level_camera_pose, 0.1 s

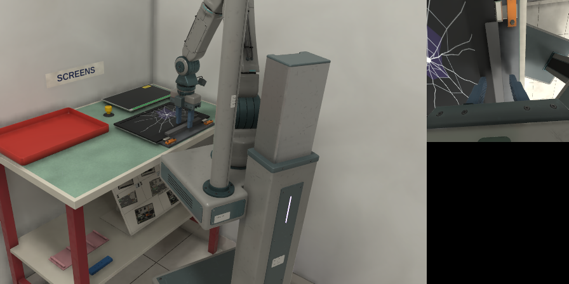R -63 627 1386, -1 100 0, 81 0 -59, 44. Base. Camera 669, 3 45 89, 100 -8 0
R484657596499600500581500441044 B500500500

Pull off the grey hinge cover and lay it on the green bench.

R484658597499600500581501441044
